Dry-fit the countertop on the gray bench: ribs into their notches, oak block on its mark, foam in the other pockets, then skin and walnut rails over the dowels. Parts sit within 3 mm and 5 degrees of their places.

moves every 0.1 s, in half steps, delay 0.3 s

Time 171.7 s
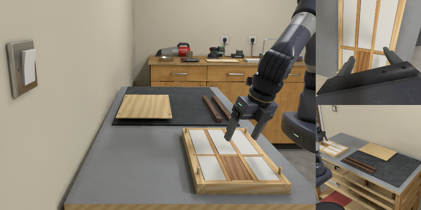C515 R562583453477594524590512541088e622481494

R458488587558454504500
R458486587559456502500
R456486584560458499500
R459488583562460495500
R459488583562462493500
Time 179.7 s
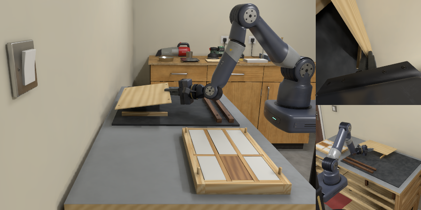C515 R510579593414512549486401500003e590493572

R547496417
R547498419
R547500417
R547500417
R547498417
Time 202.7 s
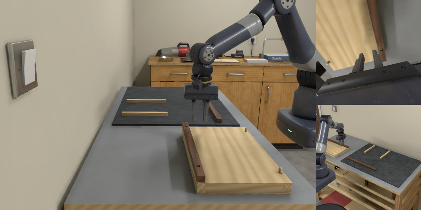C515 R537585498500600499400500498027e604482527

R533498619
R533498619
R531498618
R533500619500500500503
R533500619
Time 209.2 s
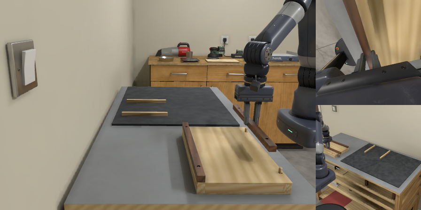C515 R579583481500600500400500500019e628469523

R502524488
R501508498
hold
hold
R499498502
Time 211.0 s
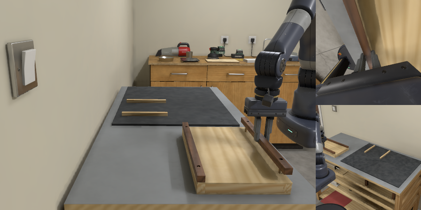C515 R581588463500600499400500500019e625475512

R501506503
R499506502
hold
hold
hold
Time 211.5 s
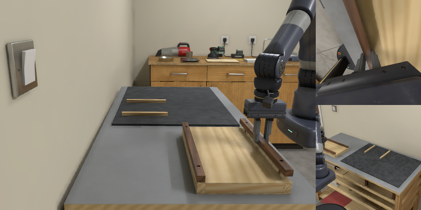C515 R581590463500600500400500498019e624476512

R501504504
hold
R503504503
R504504501
R502504501
hold
R500504500
hold
R498504499
R500506500
R501506503
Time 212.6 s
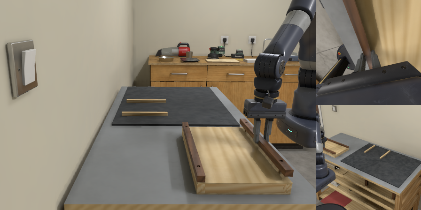C515 R581590463500600500400500498019e624476512

hold
hold
R501508504
R501516504
R501512504
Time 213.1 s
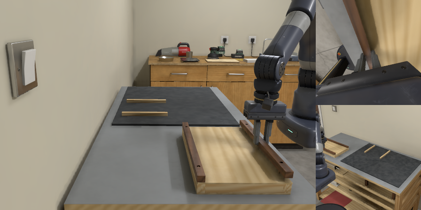C515 R581591463500600499400500498019e624476511

hold
hold
R490498505
R477498504
R459498502
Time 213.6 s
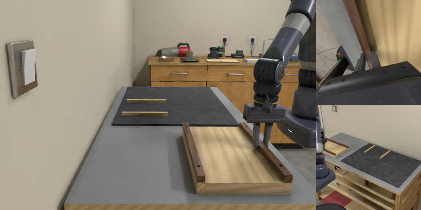C515 R581593463500600499400500498019e623477510

R443498498
R432498499
R428498499
R428498499
R428498499
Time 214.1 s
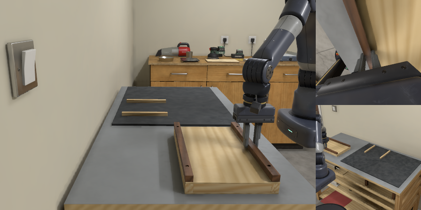C515 R571593463500600500400500498019e619480510

R430498500
R430498500
R430498500
R430498500
R432498501
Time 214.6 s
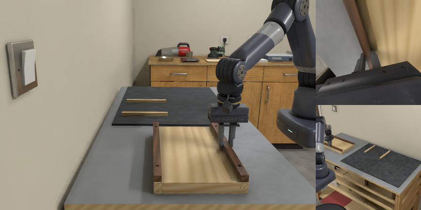C515 R552593463500600500400500498019e608488508

R432498499
R441498500
R451498501
R463498501
R475498499499500502510
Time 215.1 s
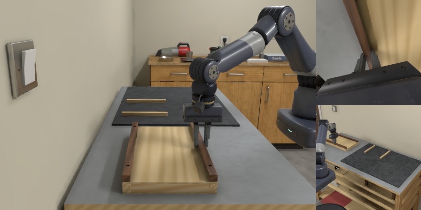C515 R533593462500600500400500498019e598499507

R487498500499500502508
hold
hold
hold
hold
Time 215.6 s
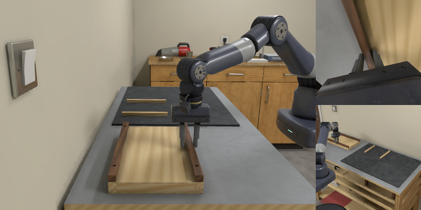C515 R525594462500600500400500498027e593507507

R501498503
R501494503
R501474503
R504452501500500500509
R510432502
R518422502500500500534
R535422504
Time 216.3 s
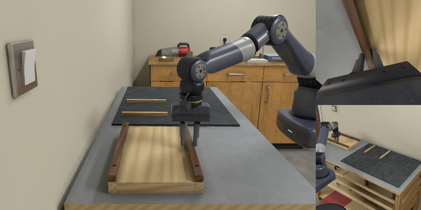C515 R525591462500600499400500498027e593506507

R548428503500500500540
R556432504500500500540
R560438505501500498540
R550452503501500498538
R537464503
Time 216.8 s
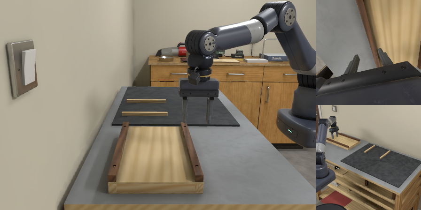C515 R531574462499600499400499498058e600494510

R520480503
hold
hold
hold
hold
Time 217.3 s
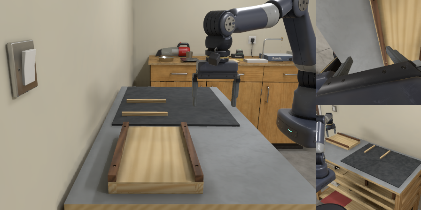C515 R543561462500600500400500498108e609484513

hold
hold
hold
hold
hold
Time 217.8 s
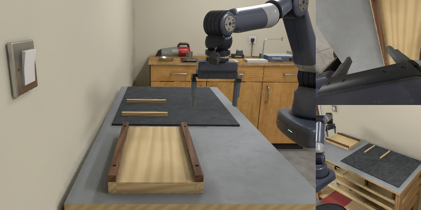C515 R543561462500600500400500498110e609484513

hold
hold
hold
hold
hold
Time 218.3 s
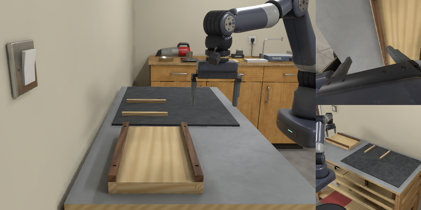C515 R543561462500600500400500498110e609484513

done
